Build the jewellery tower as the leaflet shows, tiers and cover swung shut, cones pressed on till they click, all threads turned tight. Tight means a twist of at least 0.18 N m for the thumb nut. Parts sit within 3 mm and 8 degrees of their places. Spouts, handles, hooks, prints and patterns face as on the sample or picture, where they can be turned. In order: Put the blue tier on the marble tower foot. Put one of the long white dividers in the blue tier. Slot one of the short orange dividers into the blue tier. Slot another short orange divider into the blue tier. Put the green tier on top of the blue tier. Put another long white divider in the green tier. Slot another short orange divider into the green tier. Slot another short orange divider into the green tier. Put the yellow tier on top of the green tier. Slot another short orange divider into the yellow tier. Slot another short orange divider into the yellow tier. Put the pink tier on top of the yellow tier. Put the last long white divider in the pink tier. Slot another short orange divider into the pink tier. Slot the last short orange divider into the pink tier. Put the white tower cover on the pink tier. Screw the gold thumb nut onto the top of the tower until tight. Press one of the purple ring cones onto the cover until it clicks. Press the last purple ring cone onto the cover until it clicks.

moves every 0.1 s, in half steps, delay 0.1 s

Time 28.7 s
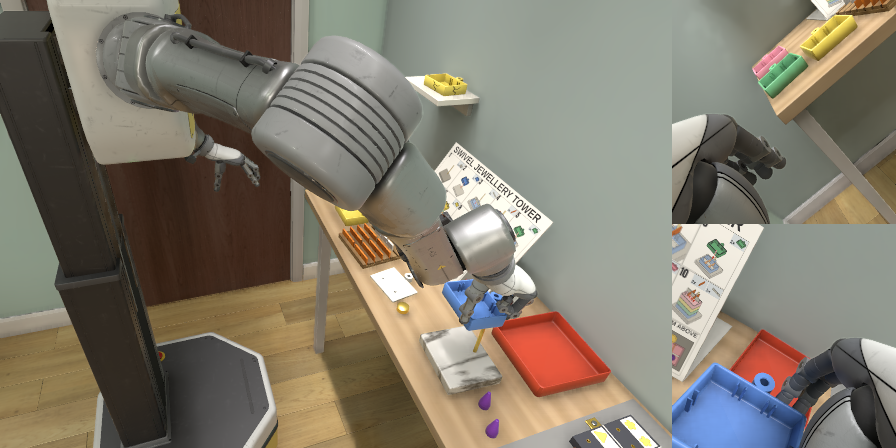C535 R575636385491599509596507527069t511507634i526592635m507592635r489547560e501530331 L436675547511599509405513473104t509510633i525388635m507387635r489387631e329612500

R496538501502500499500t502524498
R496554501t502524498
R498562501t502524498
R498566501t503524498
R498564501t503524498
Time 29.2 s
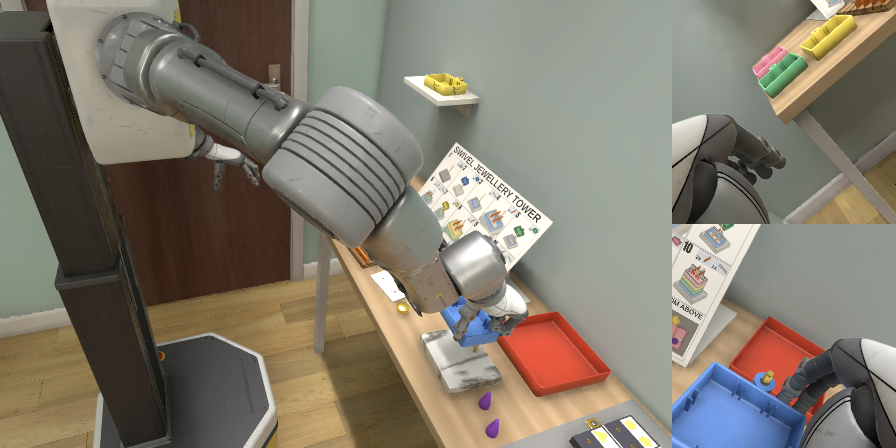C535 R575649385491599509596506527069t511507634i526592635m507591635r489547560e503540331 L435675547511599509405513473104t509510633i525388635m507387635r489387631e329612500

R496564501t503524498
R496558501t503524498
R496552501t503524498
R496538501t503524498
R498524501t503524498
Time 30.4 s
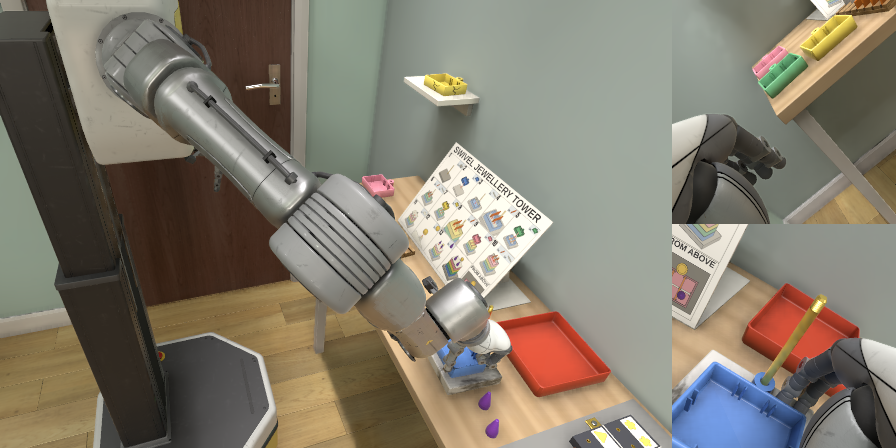C535 R575669385491599510596506527069t511506634i526592635m507591635r489547560e504560333 L436675547511599509405513473104t509510633i525388635m507387635r489387631e329612500

hold
Rt500501500i500501500m500501500
Rt500499500i500502500m500501500
Rt499496500i500505500m500505500
Rt499494500i500508500m500509500r500498505
Rt499496500m500507500
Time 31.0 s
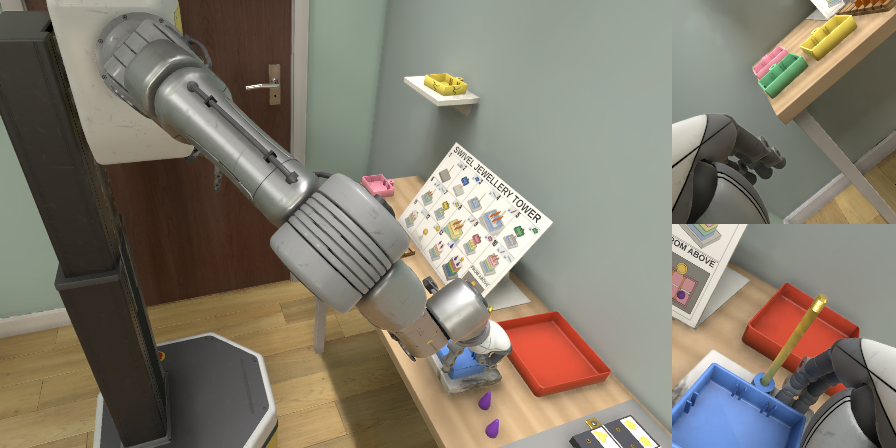C535 R575669385491599510596506527076t511503634i526595635m507595635r489547560e504559333 L436675547511599509405513473104t509510633i525388635m507387635r489387631e329612500

Rt500499500r500499506
R498492501t500502500r500499506
R497480499i499500500r500499505
R499470498r500499504
R499466496
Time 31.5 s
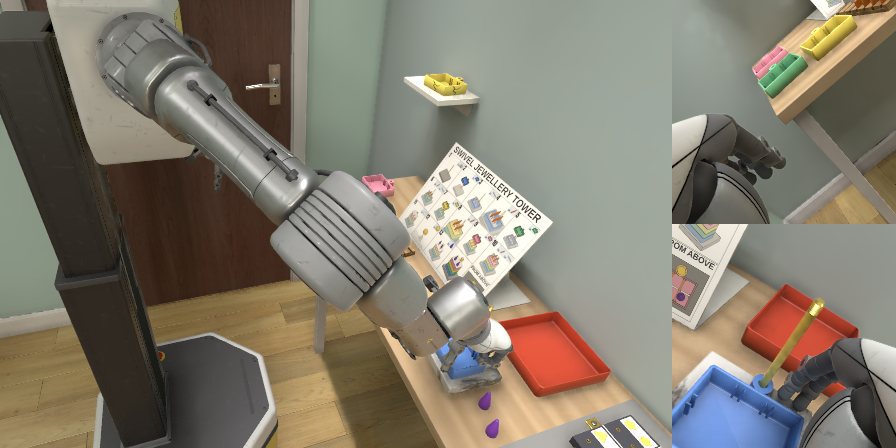C535 R575668385491599510596506527085t510500634i526601635m507601635r489544569e504558333 L436675547511599509405513473104t509510633i525388635m507387635r489387631e329612500

R497472499
R499484498
R498492501
R498496501
hold
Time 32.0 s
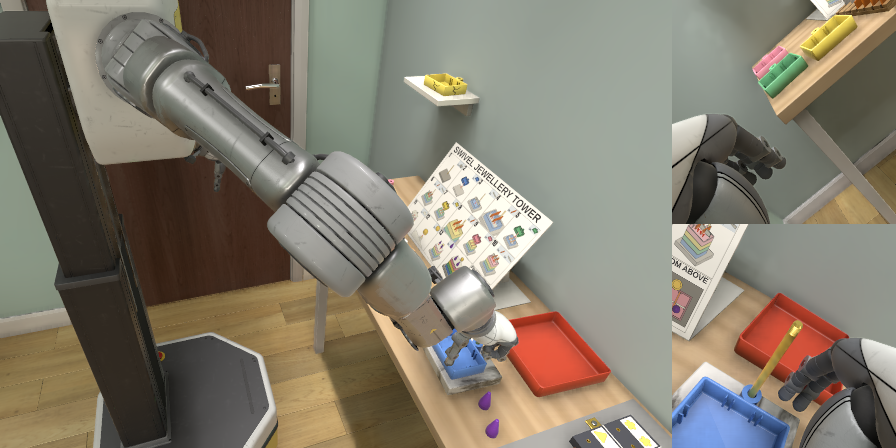C535 R576663384491599509596506527084t510501634i525601635m507601635r489544571e504553332 L435675547511599509405513473104t509510633i525388635m507387635r489387631e329612500

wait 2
Rt500499500i499501500m500495499
Rt499496500i496505500m499476492
Rt499492500i494509500m499452470
Rt499491499i493509499m500454453
Ri495505499m502472459
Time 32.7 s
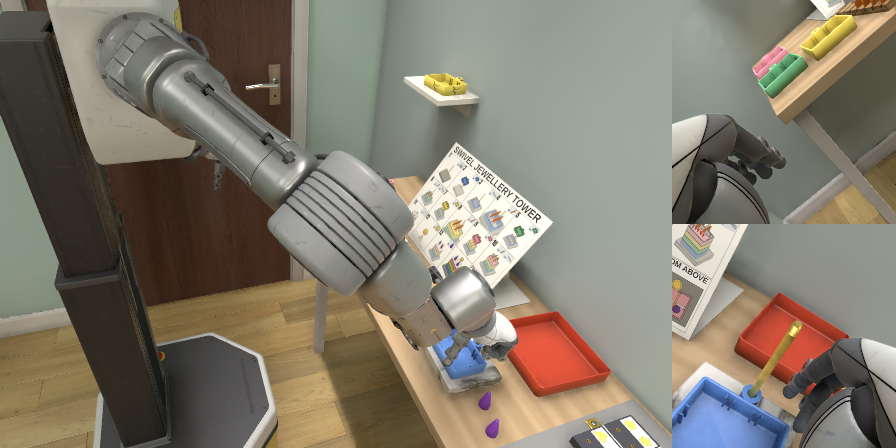C535 R576663384491599509596506527076t509494634i520609635m504563617r489544571e504553332 L436675547511599509405513473104t509510633i525388635m507387635r489387631e329612500

hold
Rm500498492
Rt500499500m500500494
R496498501t501504501i500499501
R478498500499504498500t501508501i499495501e493496494
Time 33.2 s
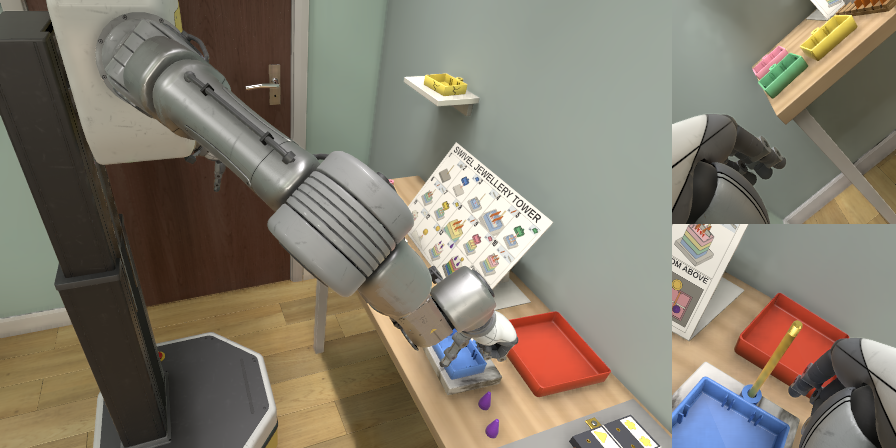C535 R576663384491599509596506527073t509490633i517612634m506547581r489544571e504553332 L436675547511599509405513473104t509510633i525388635m507387635r489387631e329612500

R454498497499508498500t502511501i500493501e477498481
R425498500499512496500t502511500i500491501
R403498511498516494500t502510500i500490500
R398498530498516494500t502510500i500489500
R401500550498514494500t502510500i500489500
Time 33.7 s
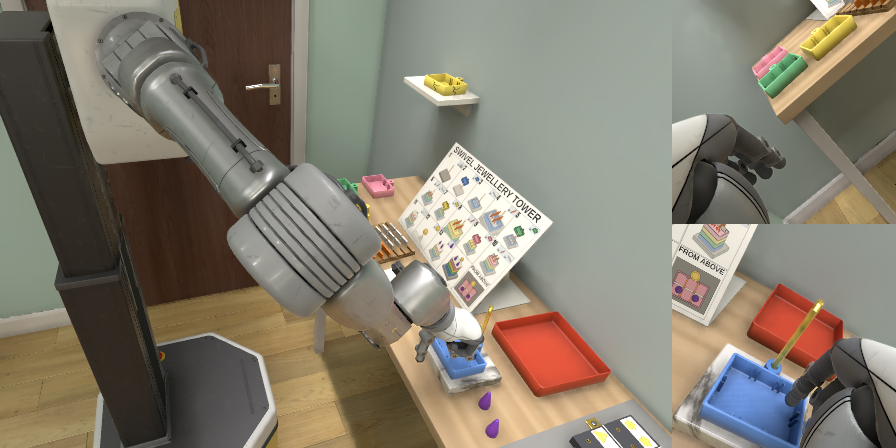C535 R559663385495600509599503516051t511506634i516599636m506547580r489544571e496553326 L435675547511599509405513473104t509510633i525388635m507387635r489387631e329612500

R413502569498512494500t502511500i500489500
R426504583499508496500t502510500i500489500e513544516
R438504593499504496500t502509500i500489500e526552528
R451502599499502496500t502508500i500489500
R462502604499502496500t501507500i500489500
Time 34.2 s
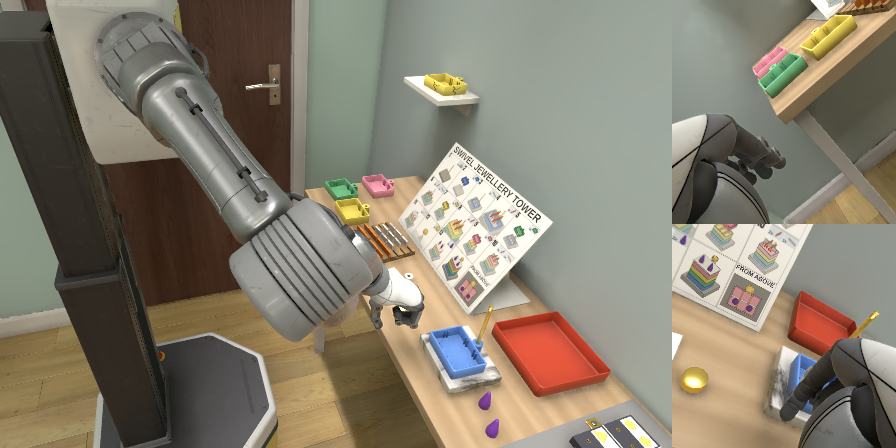C535 R539663406501600507600498508027t514521634i517582636m506547580r489544571e496563327 L435675547511599509405513473104t509510633i525388635m507387635r489387631e330612500

R467502608497500497500t501507500i500489500e540576562
R475502611497498497500t501508500i500489500e544574573
R482502611499496496500t502509500i500494499e542568578
R488502610499494496500t501506500i500496499e540564583
R492502611499494496500t500503499i501493498r500500499e538558590
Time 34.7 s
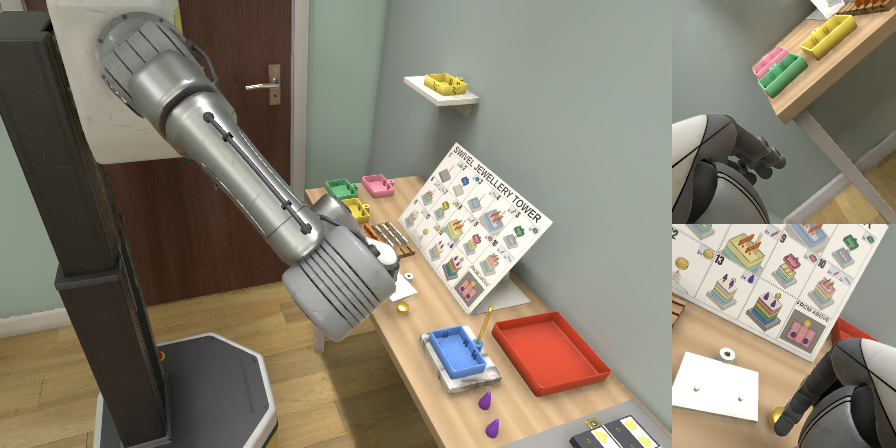C535 R533664434504600506599495510008t516533634i517567635m506547580r489544571e506583344 L436675547511599509405513473104t509510633i525388635m507387635r489387631e330612500

R501502610498492494500t500499500i500501500r500499500e535550594
R509500608498490494500t500502501i500499501e533538594
R519500607498488494500t500503500i500499500e534526592
R530500602498486494500t501513496i501489496m500500497r500501497e532516586
R544500599500482494500t500501500i499500500m500500501r500501500e529504579
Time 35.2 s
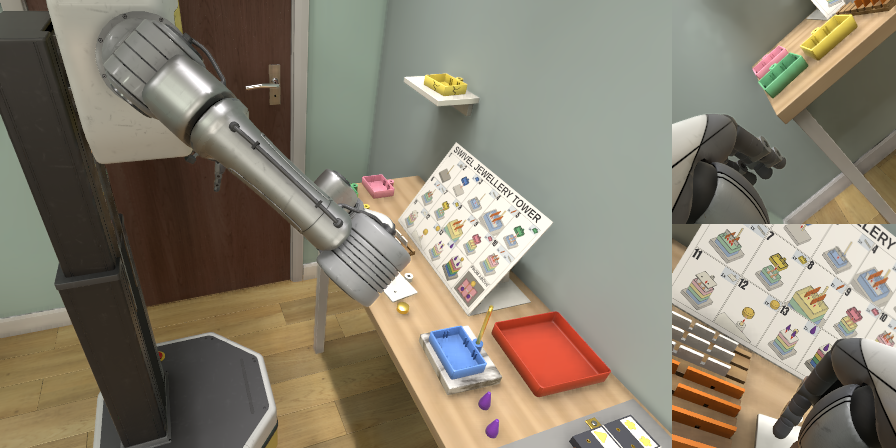C535 R536665463508600504598492518003t516536634i517564635m506547580r489543571e515595369 L436675547511599509405513473104t509510633i525388635m507387635r489387631e330612500

R553500591500480496500m500500501r500500501e528492571
R566498579500478496500t499495502e528484560
R574498567501478493500i500502501e526480550
R565496550502480495500e521480537
R549496530500486496500e513484521
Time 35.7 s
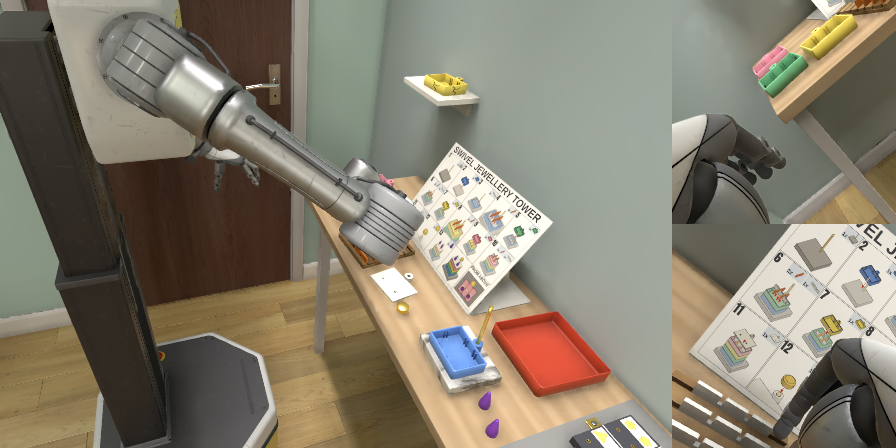C535 R553666485512599504592487536003t516537634i517565636m507547580r489543571e523593388 L436675547511599509405513473104t509510633i525388635m507387635r489387631e329612500

R527498515501492497500e506492510
R512498504
R504498499502498499500
hold
hold
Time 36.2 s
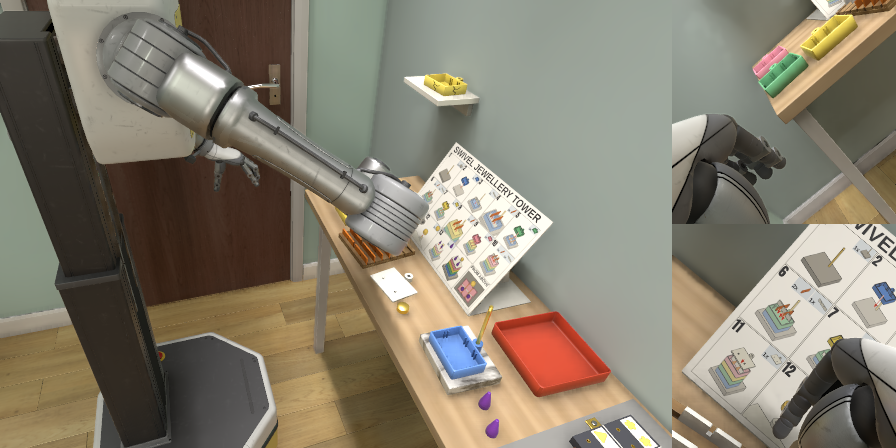C535 R559666488513599505590486542003t516537634i517565636m507547580r489543571e525590391 L435675547511599509405513473104t509510633i525388635m507387635r489387631e329612500

hold
hold
hold
R499498496
hold
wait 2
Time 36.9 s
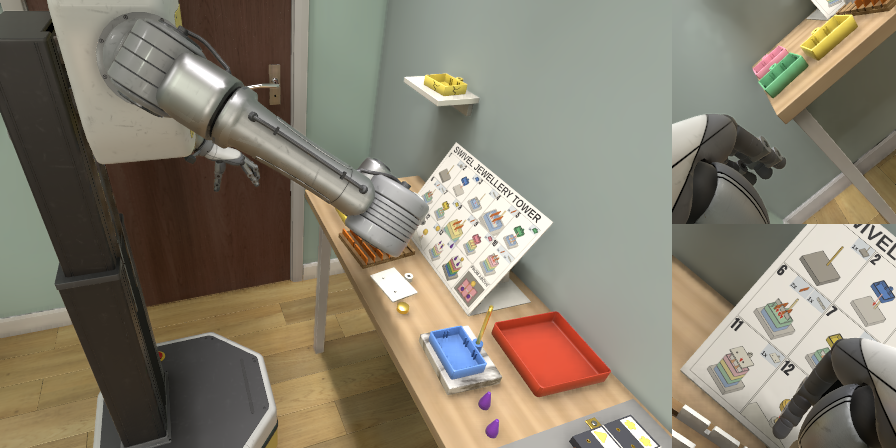C535 R559666488513599506590486542003t516537634i517565636m507547580r489543571e525590390 L435675547511599509405513473104t509510633i525388635m507387635r489387631e329612500

R501508502500502500500
R505520502
R505526502500502500500
R503528501
R498528501
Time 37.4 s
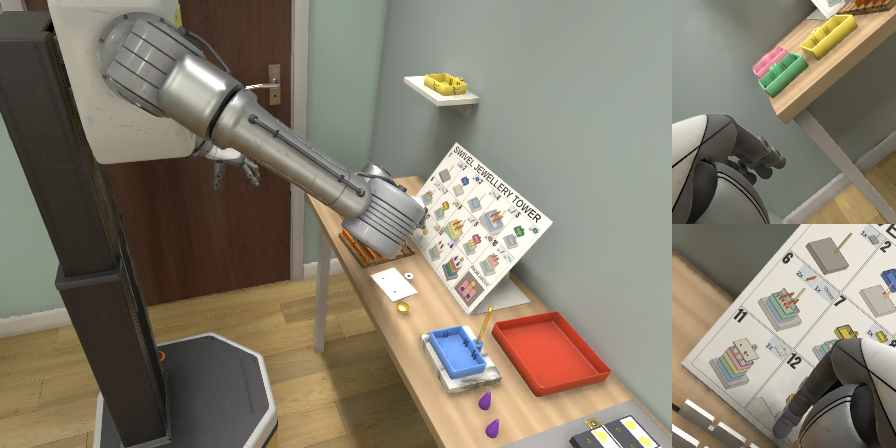C535 R560670488512599505590487540003t516537634i517565636m507547580r489543571e524593392 L435675547511599509405513473104t509510633i525388635m507387635r489387631e329612500

R497524499
hold
R497504499
hold
hold
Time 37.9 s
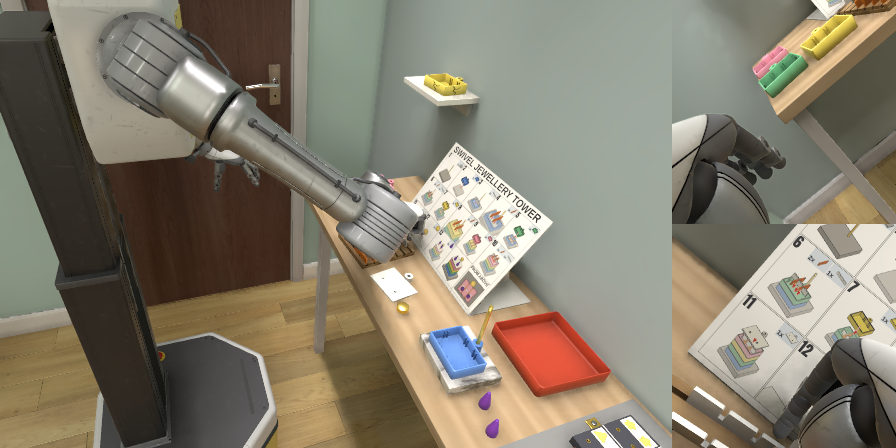C535 R560675488513599505590486540002t516538634i517565636m507547580r489543571e522596393 L435675547511599509405513473104t509510633i525388635m507387635r489387631e329612500

Rt500498501
Rt500501501i500497500
Rt500504500i500494500
Rt501505500
Rt501506500i501493500
R500494500t501505500i501495500
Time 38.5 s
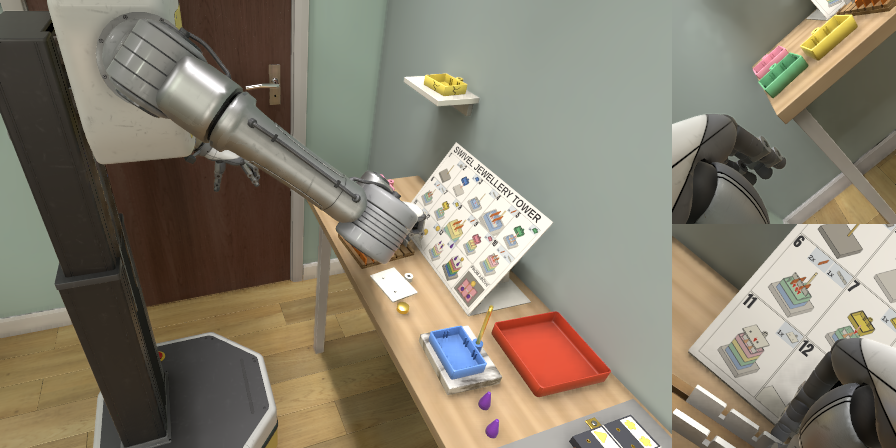C535 R560675488513599505590486540000t517541635i517560636m507547580r489543571e522596393 L435675547511599509405513473104t509510633i525388635m507387635r489387631e329612500

R500482500t501509497i502489496m500500499r500500499e508486499
R497466497t503526487i505473486m500500497r500500497e512476493
R489444487t506541476i508462475m500500496e515468479
R484436470500502500500t507545473i509462473r500500497e513464463
R485456435500504500500t506544474i509460473m500500497r500500497e503470436
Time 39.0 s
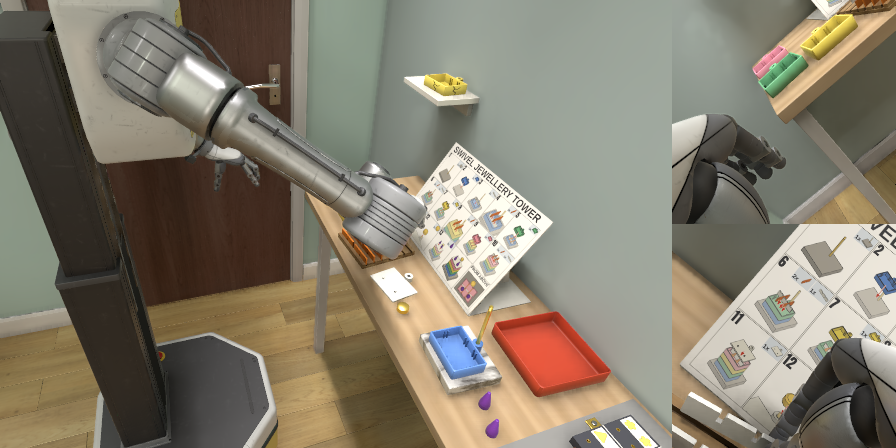C535 R559666487513599506590486540000t517543634i518556635m507547577r489543569e524592391 L436675548511599509405513473104t509510633i525388635m507387635r489387631e329612500

R489482403500504500500t506543475m500500497r500500497e489478412
R498496387500506500500t506542475m500500497r500500497e481478402
R505496384t506542475m500500497r500501497e477472404
R510498384501504502500t506542475m500500497r500501497e473466405
R511498386501506502500t506542475m500500497r500501497e469466411
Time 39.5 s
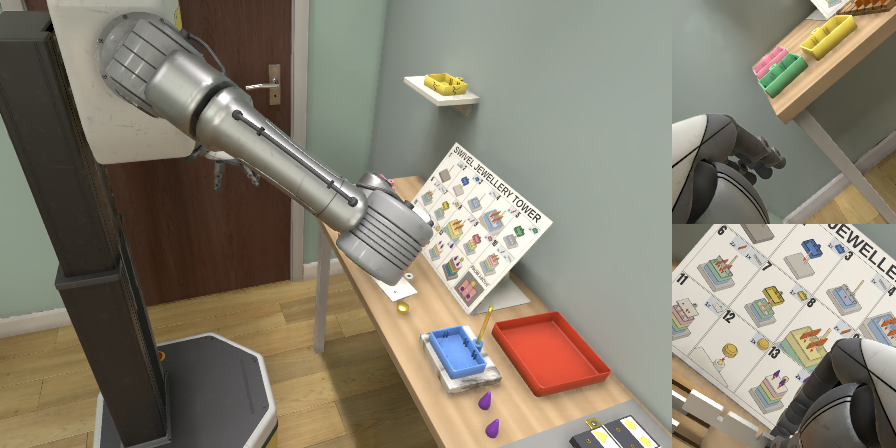C535 R558662460513599505592486536000t517544634i518557635m507547573r489544564e521584369 L435675547511599509405513473104t509510633i525388635m507387635r489387631e329612500

R513496387500506500500t506542475m500500497e467462418
R513496387500506500500t506542475m500501497r500501498
R515498386t506542475
R516498388500504500500t506542475r500502499
R516496388500506500500t506542475e460456438
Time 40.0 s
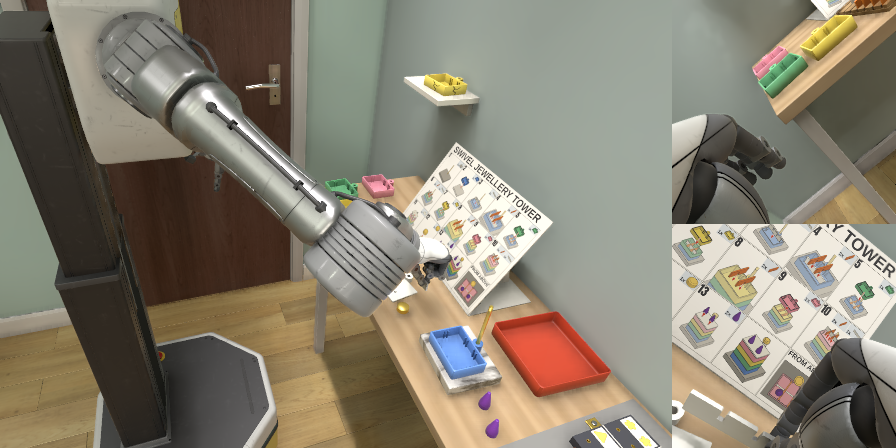C535 R562662430513599505594486532000t517544634i518557635m507548568r489545561e511575346 L435675547511599509405513473104t509510633i525388635m507387635r489387631e329612500

R516496388498506501500t506542475e463454446
R520496389498506501500t506542475e460458449
R524496392500506500500t506542475e461464455
R528496392500506500500t506542475e464470463
R529496400500504500500t506542475e468474469
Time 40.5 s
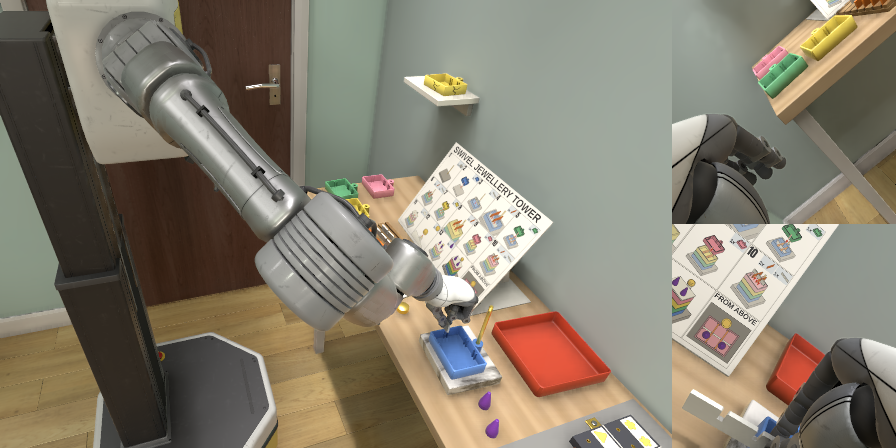C535 R568661400513599504595486527000t517544634i518557635m507548568r489547560e501564331 L436675547511599509405513473104t509510633i525388635m507387635r489387631e330612500

R530496424500504500500t506542475e483482483
R526496453t506542475
R515498479t506542475
R505498491499502498500t506542475
Rt506542475
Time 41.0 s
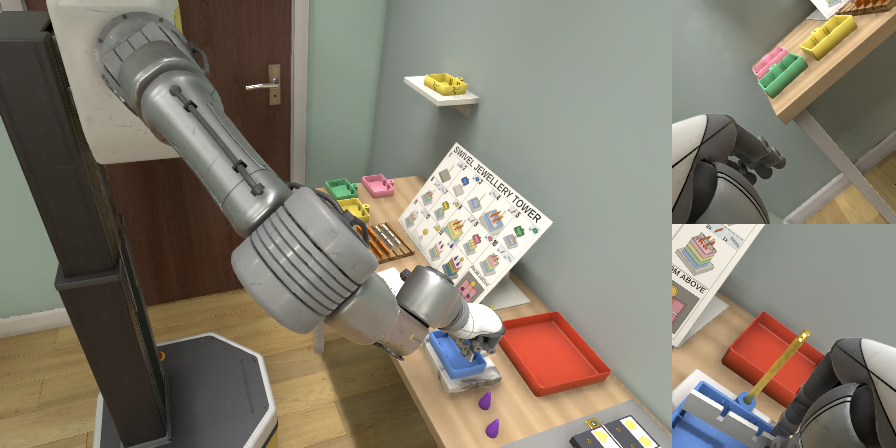C535 R574661385513599504596487525000t517544634i518557635m507548568r489547561e496560327 L436675547511599509405513473104t509510633i525388635m507387635r489387631e330612500

Rt506542475
Rt506542475
Rt506542475
Rt506542475
Rt506542475
R497496503t506542475
R498496505t506542475
Rt506542475
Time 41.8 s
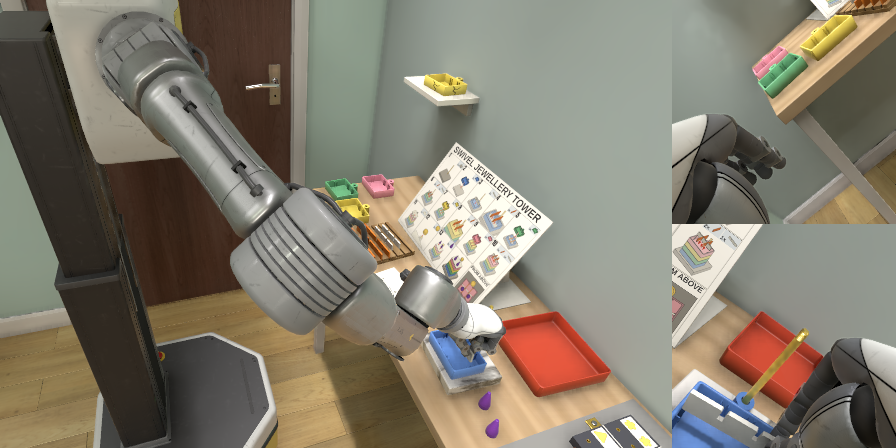C535 R574661385513599504596486524000t517544634i518557635m507548568r489547561e496560327 L436675547511599509405513473104t509510633i525388635m507387635r489387631e330612500

Rt506542475
Rt506542475
Rt506542475
R498502501501502502500t506542475
R500508500500506504500t506542475
R502514499499506503500t506542475
R500518500500504500500t506542475
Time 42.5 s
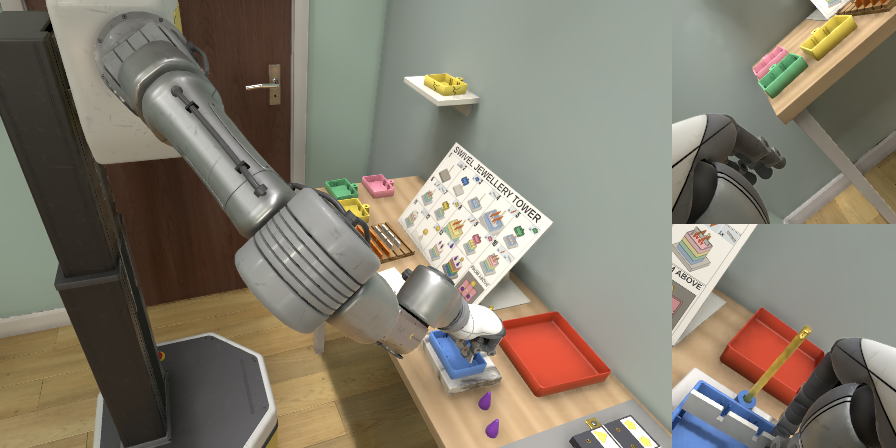C535 R575662385511599504597488522000t517544634i518557635m507548568r489547561e497560328 L435675547511599509405513473104t509510633i525388635m507387635r489387631e330612500

R498522501t506542475i509459472
R496524501500502500500t506542475
R496522501t506542475
R496516501500504500500t506542475
R496516501t506542475
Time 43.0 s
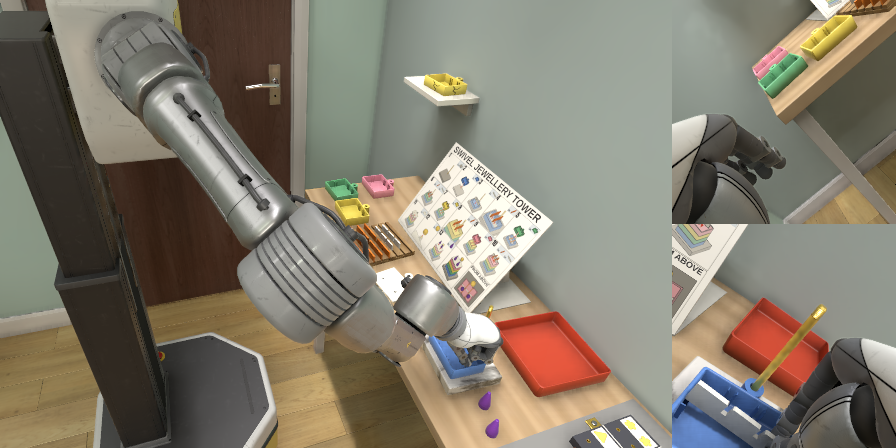C535 R575667385512599504597488519000t518544634i518557635m507548568r489547561e497565329 L435675547511599509405513473104t509510633i525388635m507387635r489387631e330612500

Rt506541476i509458472
Rt506541476
Rt506541476
Rt506541476
R497506503t506540476
R497494503t506540476
R499482503t506540476
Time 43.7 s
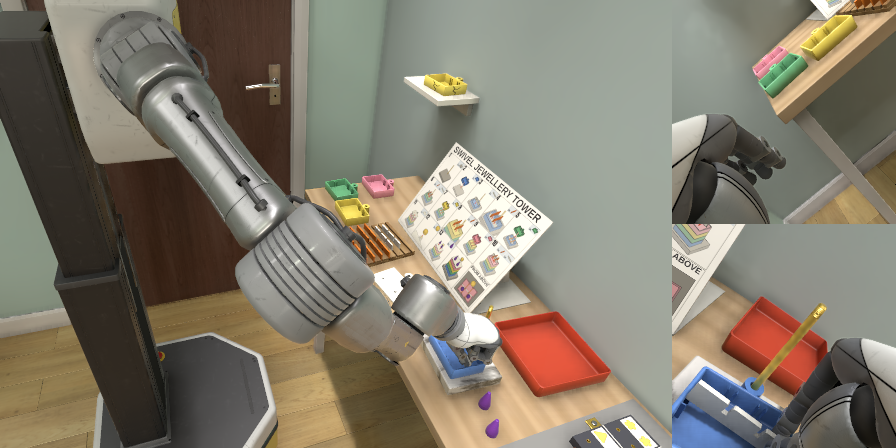C535 R574667385512599504598488518000t518545633i518558636m507548568r489547561e497566329 L435675547511599509405513473104t509510633i525388635m507387635r489387631e330612500

R499470503t506540476
R498464501t506540476e505468496
R496468501t506540476
R496478501t506540476
R498488501t506540476
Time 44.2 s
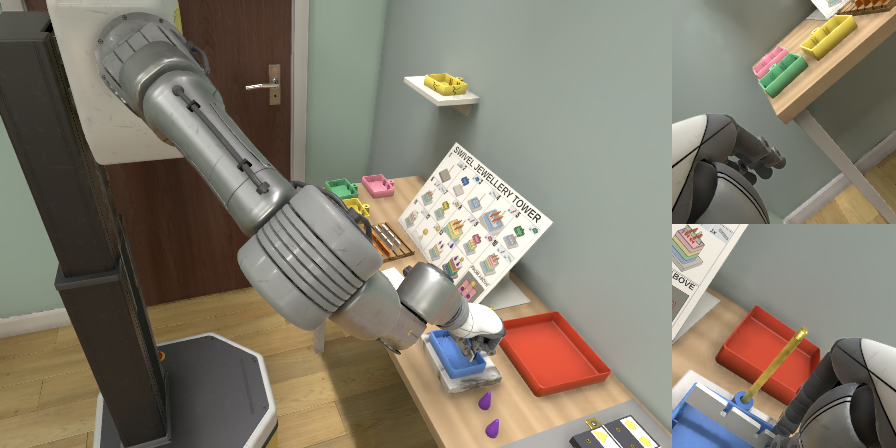C535 R574661385512599504598488518000t518545633i518557636m507548568r489547561e498560328 L435675547511599509405513473104t509510633i525388635m507387635r489387631e329612500

R498494501t506540476
Rt506540476
Rt506540476i510457471
Rt506540476
Rt506540476
R496500501495500498500t506540476
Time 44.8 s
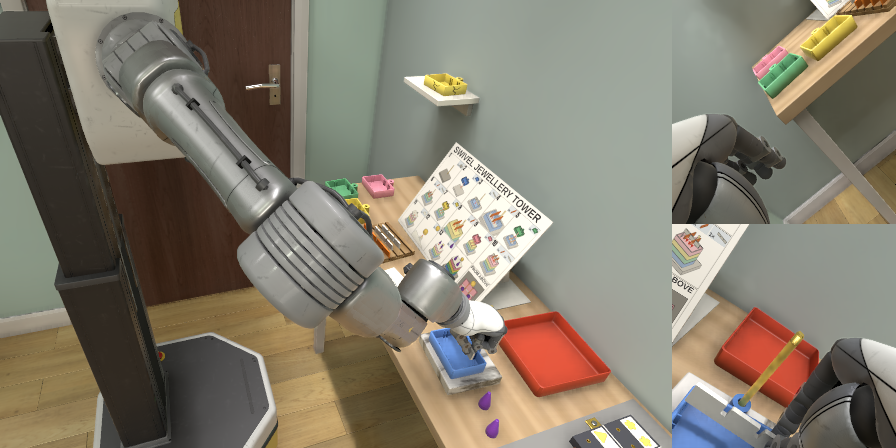C535 R574660385511599504598488518000t518545633i518557635m507548568r489547561e497559328 L436675547511599509405513473104t509510633i525388635m507387635r489387631e329612500

R496502501490498496500t506540476
R497502503487498494500t506540476
R498500505485498495500t506540476
R497500503490498496500t506540476
R496500501495500498500t506540476
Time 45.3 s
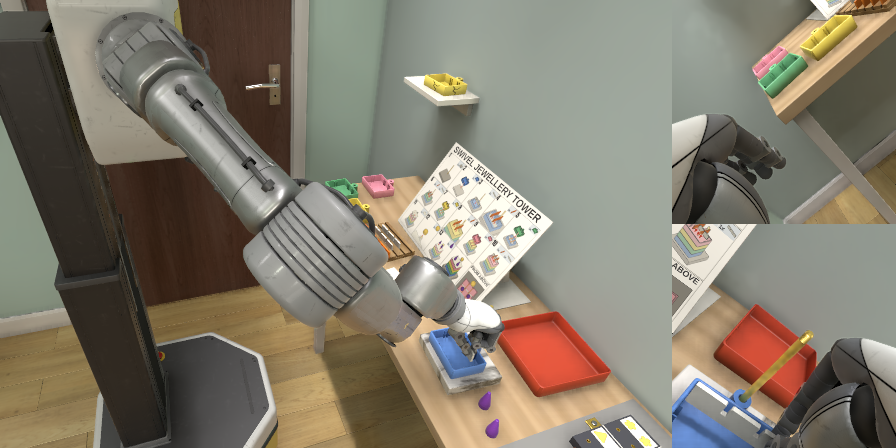C535 R574661385515599495597487521000t518545633i518557635m507548568r489547561e499560329 L436675547511599509405513473104t509510633i525388635m507387635r489387631e329612500

Rt506540476
Rt506540477
Rt506540477
Rt506540477
Rt506540477
R498500501502498499500t506540477
R498502501504496500500t506540477
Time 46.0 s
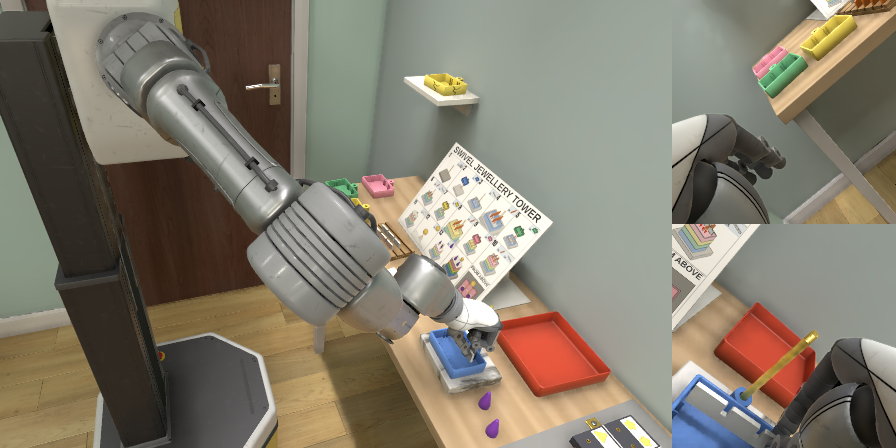C535 R574661385515599493597486521000t518545633i518557635m507548568r489547561e499560329 L436675547511599509405513473104t509510633i525388635m507387635r489387631e329612500

R498504501507494501500t506540477
R499504498507494501500t506540477
R499510498505496502500t506540477
R498518501t506540477
R497522503502500499500t505540477
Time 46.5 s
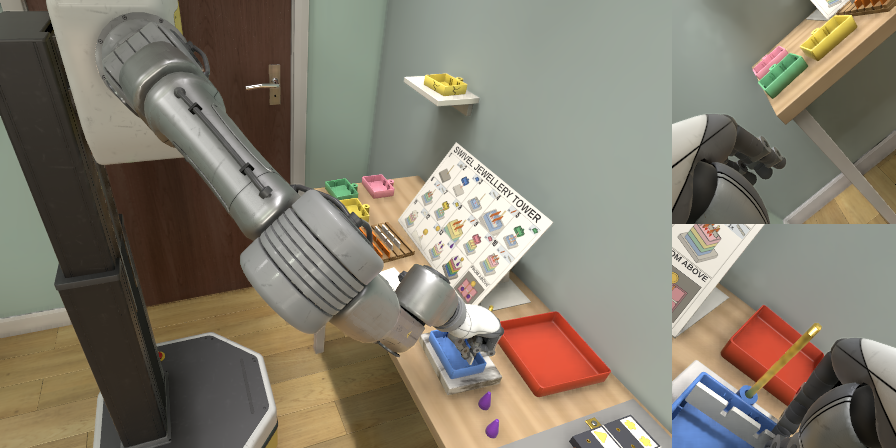C535 R575664385514599499596487524000t518545633i518557635m507548568r489547561e498561329 L435675547511599509405513473104t509510633i525388635m507387635r489387631e329612500

R496524501t505540477
R496520501500502500500t505540477
R496516501t505540477
R497510503t505540477
Rt505540477
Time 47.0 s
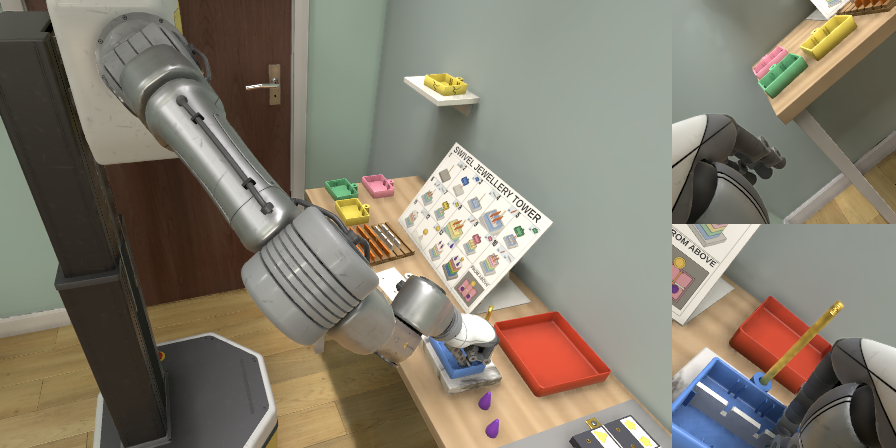C535 R574670385514599499596487524000t518545633i518557635m507548568r489547561e498567330 L436675547511599509405513473104t509510633i525388635m507387635r489387631e329612500

Rt505540477
Rt505540477
Rt505538479i510458473
Rt502520492i504478490
Rt500499500i500500501
Ri500501500
R498500501
Rt500500499i500500499
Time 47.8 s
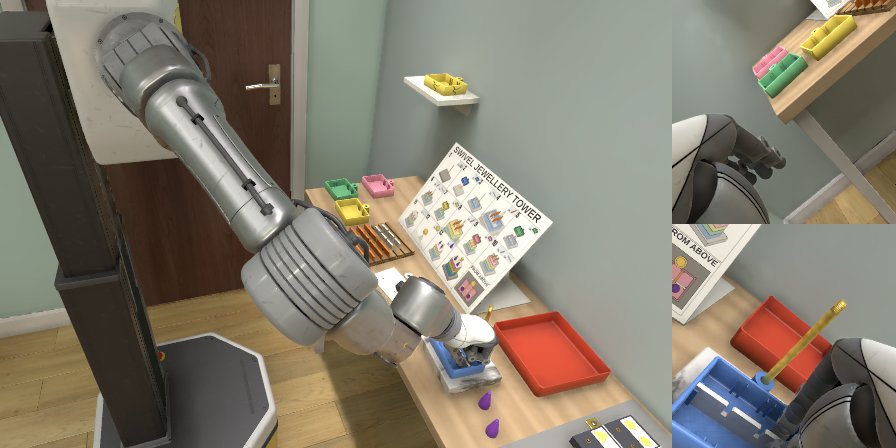C535 R574670385514599499596487524000t517542634i518560636m507548568r489547561e498567330 L435675547511599509405513473104t509510633i525388635m507387635r489387631e329612500

Rt500499499i500501499
Rt499495500i499505499m500500501r500499501
Rt499494500i499506499m500500502r500498505
Rt499495501i499505500m500499507r500499506
Rt500498501i500502501m500499505r500499506
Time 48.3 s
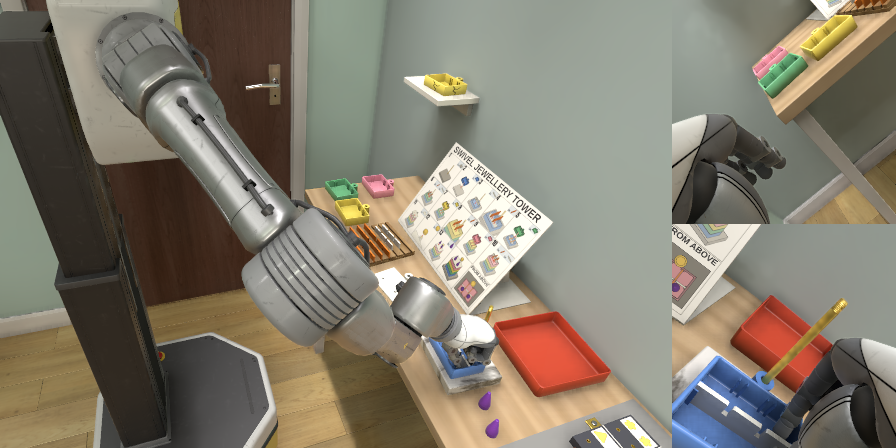C535 R574670385514599499596487524003t516537633i517564635m507548570r489545563e498568330 L436675547511599509405513473104t509510633i525388635m507387635r489387631e329612500

R498482501m500497506r500499506e504484499
R498462501i500499500m500498504e504466494
R485450517m500499504r500499503e503458492
R462450541500498500500
R443464563500494500500m500501502
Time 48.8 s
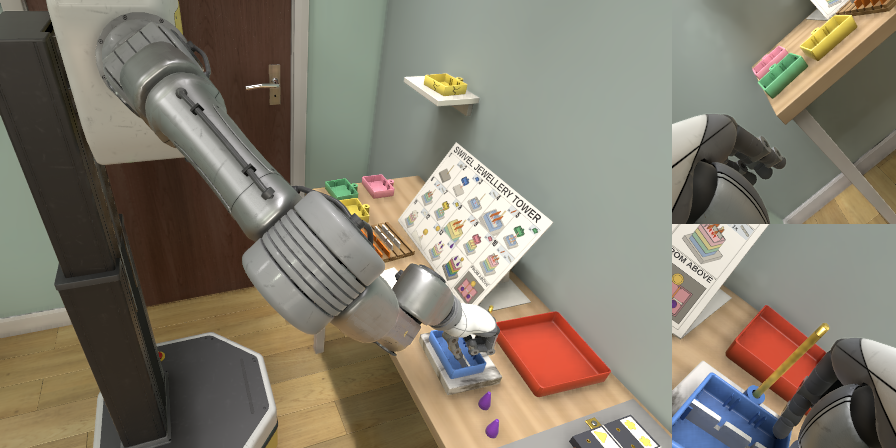C535 R572663388514599499596486524003t516536634i517565635m507545578r489544571e498562329 L436675547511599509405513473104t509510633i525388635m507387635r489387631e329612500

R433486576500494500500
R433502585502494499500e512524515
R435506590503494501500m500501501
R440506593503492501500
R441508595501492502500
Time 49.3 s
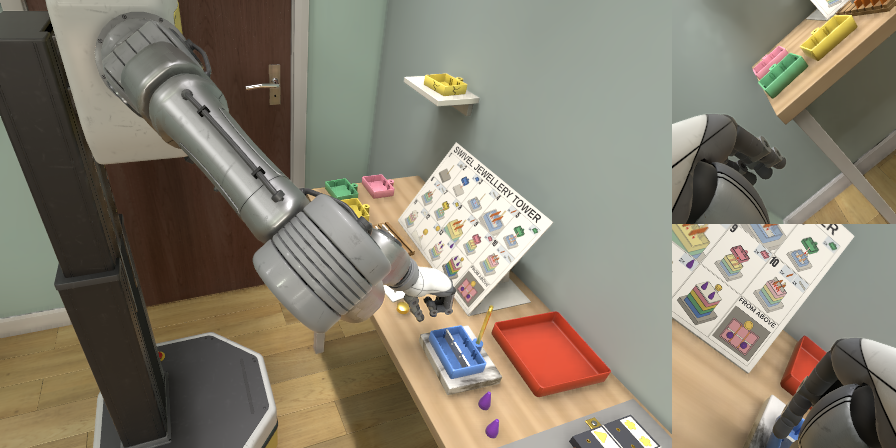C535 R556661409514599501595486529003t516536634i517565635m507547580r489543571e500564331 L436675547511599509405513473104t509510633i525388635m507387635r489387631e330612500

R444506598500492500500e528550543
R445506599502494499500e531552550
R447506601503494501500e528556555
R452506601501494502500e526558561
R456506601500492500500e527556569
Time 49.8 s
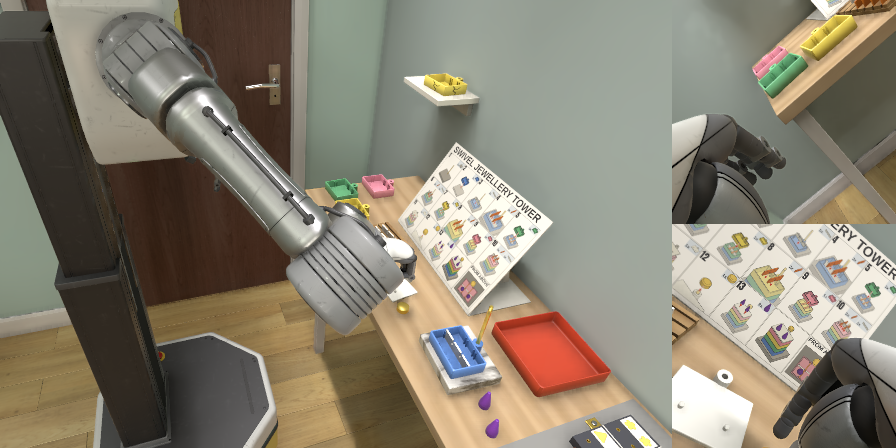C535 R542663435514599503593486534003t516536634i517565635m507547580r489543571e507578343 L436675547511599509405513473104t509510633i525388635m507387635r489387631e330612500

R457506603502492499500e525556574
R461506602503494501500e523554579
R466506604503494501500e521552584
R473504588500494500500e516540573
R480502564500496500500e510528556
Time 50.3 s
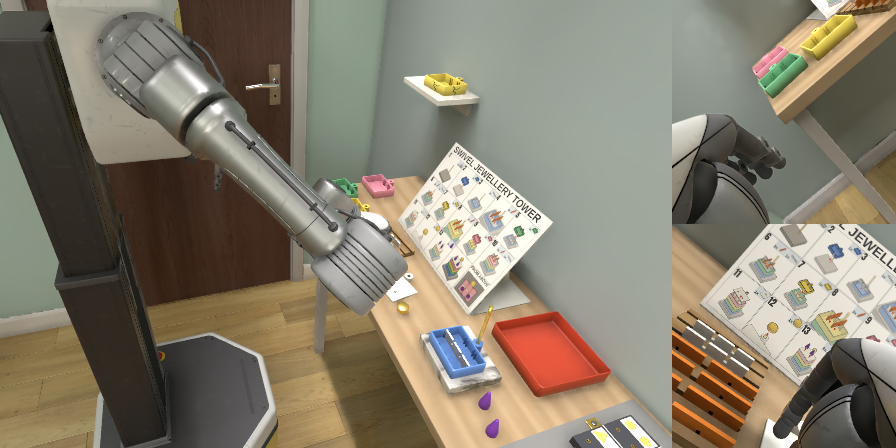C535 R532665462513599505591486540003t516536634i517565635m507547580r489543571e514593363 L436675547511599509405513473104t509510633i525388635m507387635r489387631e330612500

R490500539e504516533
R494500517502498499500e502508516
hold
hold
R498498501
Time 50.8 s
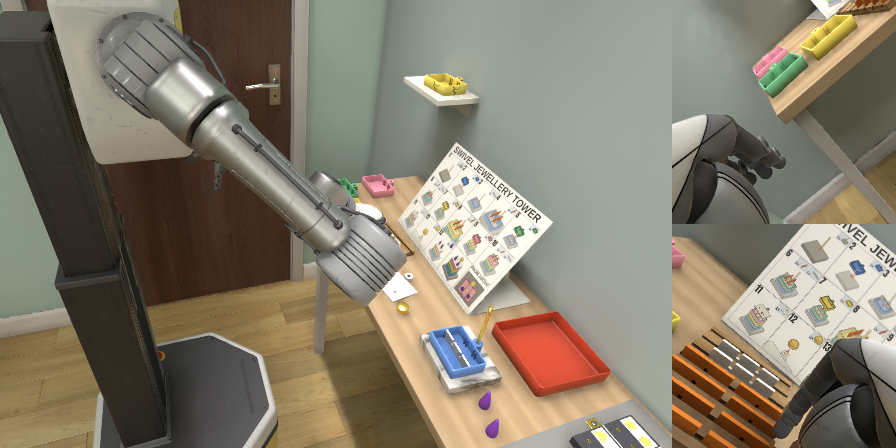C535 R531666470513599505590486541003t516536634i517565635m507547580r489543571e515597372 L435675547511599509405513473104t509510633i525388635m507387635r489387631e329612500

hold
hold
hold
R499500498
R499500496
hold
